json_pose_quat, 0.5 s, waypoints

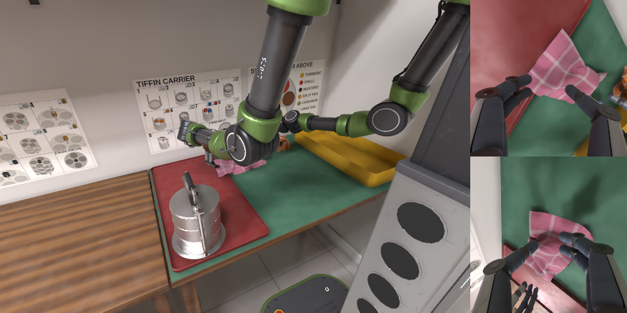R 598 12 62, 33 33 -88, -76 -47 -46, 32, tips 0 -25 145, 12 24 147, -12 24 147. L 575 209 72, 14 -32 -94, 45 -82 35, 52, tips 0 35 145, 12 -34 147, -12 -34 146. Base. Camera -228 466 570, 80 -33 -50, -40 -92 -4
{"right": {"position": [0.598, 0.012, 0.062], "rotation": [0.232, -0.853, 0.462, -0.069], "gripper": 0.032, "thumb": [0.000, -0.025, 0.145], "index": [0.012, 0.024, 0.147], "middle": [-0.012, 0.024, 0.147]}, "left": {"position": [0.575, 0.209, 0.072], "rotation": [0.174, 0.954, 0.241, 0.029], "gripper": 0.052, "thumb": [0.000, 0.035, 0.145], "index": [0.012, -0.034, 0.147], "middle": [-0.012, -0.034, 0.146]}, "base": [0.000, 0.000, 0.000]}

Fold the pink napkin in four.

{"right": {"position": [0.643, 0.029, 0.051], "gripper": 0.033, "thumb": [0.000, -0.026, 0.145], "index": [0.012, 0.025, 0.147]}, "left": {"position": [0.599, 0.211, 0.066], "rotation": [0.130, 0.988, 0.076, 0.008], "index": [0.012, -0.034, 0.146]}}
